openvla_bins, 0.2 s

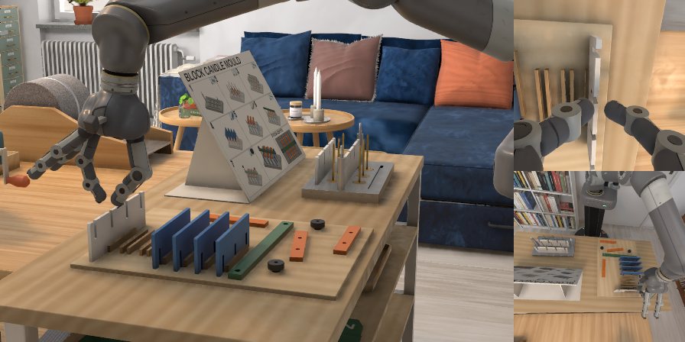R -247 35 1343, -14 94 30, -94 -23 26, 10, tips 0 -18 176, 30 125 157, 0 15 178, -30 125 157. Camera 1264, -1 -97 -26

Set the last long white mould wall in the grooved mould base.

128 129 128 128 128 128 17 128 128 128 128 128 128 128 128 128 128 128 128
